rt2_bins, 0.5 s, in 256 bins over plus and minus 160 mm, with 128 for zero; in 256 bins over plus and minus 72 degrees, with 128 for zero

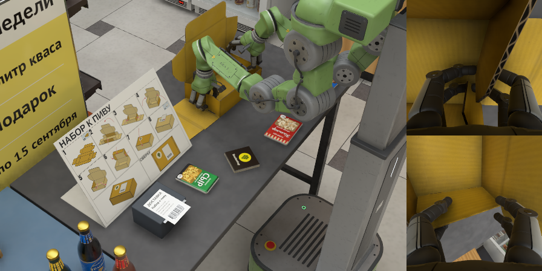R 513 -106 80, 48 0 -87, 87 -1 48, 79, tips 19 -48 147, 18 47 147, -18 48 147, -18 -49 147. L 507 115 -3, 2 0 -100, 1 100 0, 0, tips 19 11 127, 18 -2 127, -18 -13 128, -18 2 128. Base. Camera -438 1264 1298, 46 -55 -70, -77 -64 0

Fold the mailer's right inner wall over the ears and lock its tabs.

0 129 128 125 128 118 128 74 127 123 128 128 130 129 128 132 128 128 123 128 128 128 128 128 128 128 255 128 128 128 128 128 128 128 128 128 128 128 128 128 128 128
